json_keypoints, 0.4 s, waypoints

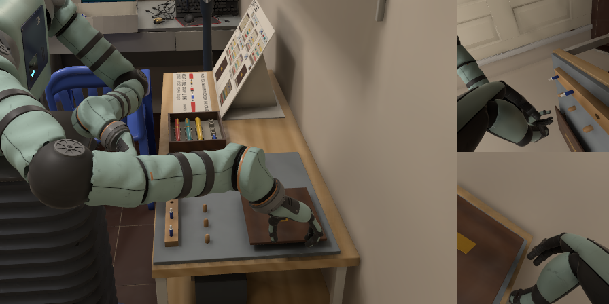R 579 -331 54, 0 17 -99, 99 -14 -2, 49, tips 13 8 105, 20 70 105, 5 71 106. L 342 -163 103, 87 -7 -49, 2 100 -10, 5, tips 13 -27 105, 13 -51 106, 5 -37 62. Base. Camera 391 -1082 661, 8 87 -48, 100 -9 0
{"right": {"points": [579.2, -351.3, 172.7, 545.1, -325.7, 55.3, 613.7, -335.6, 53.7], "thumb": [12.8, 8.4, 104.6], "index": [19.8, 70.1, 105.0], "middle": [5.1, 70.5, 105.6]}, "left": {"points": [237.8, -154.5, 161.9, 342.1, -150.3, 101.5, 341.5, -174.7, 103.9], "thumb": [12.7, -26.8, 104.6], "index": [13.3, -51.2, 105.9], "middle": [5.5, -36.7, 62.4]}, "base": [0.0, 0.0, 0.000]}

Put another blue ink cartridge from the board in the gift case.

{"right": {"points": [579.0, -351.3, 172.4, 544.9, -325.7, 55.0, 613.6, -335.5, 53.4], "thumb": [12.8, 8.2, 104.6], "index": [19.8, 70.3, 105.0], "middle": [5.1, 70.6, 105.5]}, "left": {"points": [233.7, -180.6, 119.9, 342.5, -187.6, 68.3, 338.2, -211.9, 68.3], "thumb": [12.5, -26.7, 104.6], "index": [13.3, -51.1, 105.9], "middle": [5.5, -36.7, 62.5]}}
